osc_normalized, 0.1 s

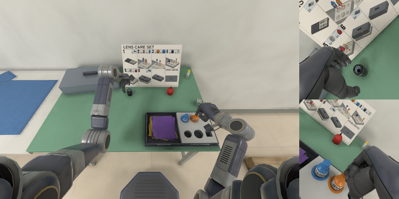R 452 -272 933, 30 15 -94, 93 19 32, 0, tips 22 44 81, 17 48 125, 6 43 75, -10 40 66, -22 38 60. L 647 153 948, 0 0 -100, -98 21 0, 60, tips 14 -10 125, 21 -84 126, 4 -84 126, -12 -85 122, -28 -87 109. Base. Head 0 52. Camera 109 0 1498, 62 0 -78, 0 -100 0

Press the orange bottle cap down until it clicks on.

[0.000, 0.000, 0.000, 0.000, 0.000, 0.000, 1.00, 0.000, 0.000, 0.000, 0.000, 0.000, 0.000, 0.000, 0.000, 0.000, 0.000, 0.000, 0.000, 0.000, 0.000, 0.000, 0.000, 0.000, 0.000, 0.000, 0.000, 0.000, -0.25, 0.000, 0.000, 0.000, 0.000, 0.000, 0.000, 0.000, 0.000, 0.000, 0.000, 0.000, 0.000, 0.000, 0.000, 0.000, 0.000, 0.000, 0.000, 0.000, 0.000]
